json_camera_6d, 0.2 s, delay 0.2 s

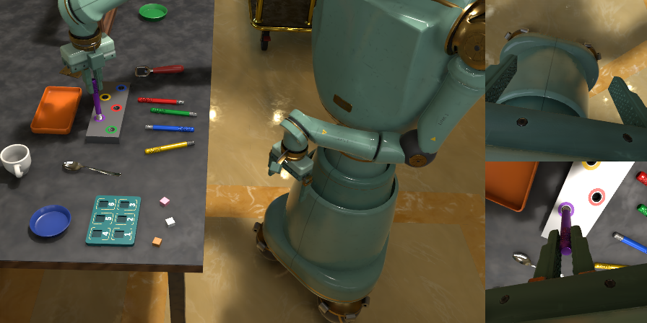R -357 -181 1239, -7 69 72, 76 -42 49, 13. L 122 62 1415, -7 69 72, -65 -58 50, 110. Camera 1712, 7 -69 -72
{"right": {"position": [-0.357, -0.181, 1.239], "rotation": [-0.641, -0.583, 0.500, 0.764, -0.424, 0.486], "gripper": 0.013}, "left": {"position": [0.122, 0.062, 1.415], "rotation": [-0.756, 0.431, -0.492, -0.651, -0.575, 0.496], "gripper": 0.110}}

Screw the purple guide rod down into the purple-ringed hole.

{"right": {"position": [-0.356, -0.181, 1.239], "rotation": [-0.485, -0.653, 0.582, 0.871, -0.302, 0.387], "gripper": 0.024}, "left": {"position": [0.122, 0.062, 1.415], "rotation": [-0.756, 0.431, -0.492, -0.651, -0.575, 0.496], "gripper": 0.110}}
